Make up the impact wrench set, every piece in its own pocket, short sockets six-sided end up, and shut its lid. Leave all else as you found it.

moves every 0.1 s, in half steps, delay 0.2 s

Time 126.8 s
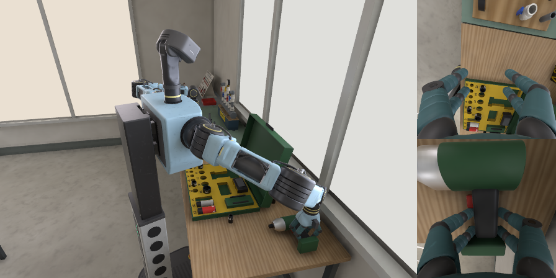C527 R594692413500600499598500519034t519474630i519524631m481524630r481475631e550595366 L475645585500600500595500532061t518539631i519461631m481461631r481539631e401581567

R487354509504512496500
R481340510504518496500
R479340512506520497500
R476340513506522497500
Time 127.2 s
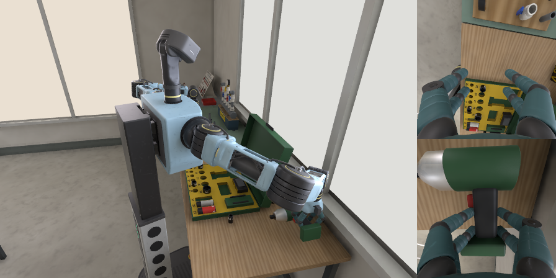C527 R593672413502600499599498514034t519474630i519523631m481524630r481475631e545589359 L475645585500600500595500532061t518539631i519461631m481461631r481539631e400581567

R474346513508524497500
R472348515508524497500
R470350515509524495500
R468350518509526495500
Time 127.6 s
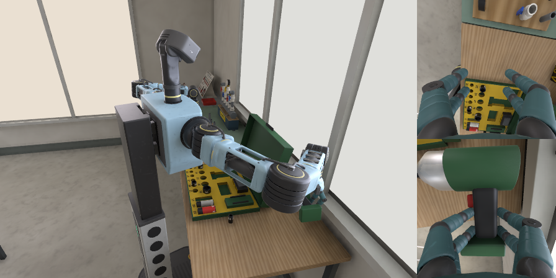C527 R590649415505600501600495502034t519474630i519523631m481524630r481475631e540585354 L475645585500600500595500532061t518539631i519461631m481461631r481539631e401581567

R463352522509526495500
R456356529508526497500
R447364538508526499500
R436374551510524499500
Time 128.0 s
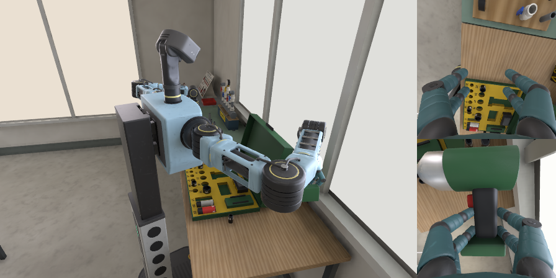C527 R585628418509600503599492489034t519474630i519523631m481524630r481475631e538582353 L475645585500600500595500532061t518539631i519461631m481461631r481539631e401581567

R426386562510524499500e524476521
R415404573510522501500e531472528
R406424582510520501500
R397448591510516503500
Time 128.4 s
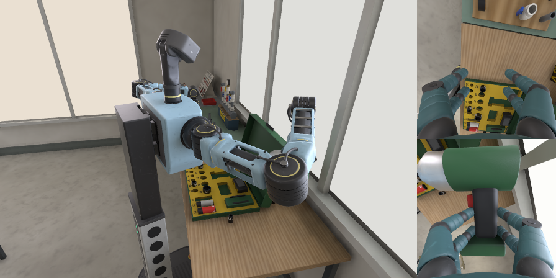C527 R576611427510599505597491476034t519474630i519523631m481524630r481475631e542579356 L475645585500600500595500532061t518539631i519461631m481461631r481539631e401581567

R395468595507514505500
R394488599507512505500
R396504601507512507500t500520492i500466483m500465483
R400518601509514507500e551478584
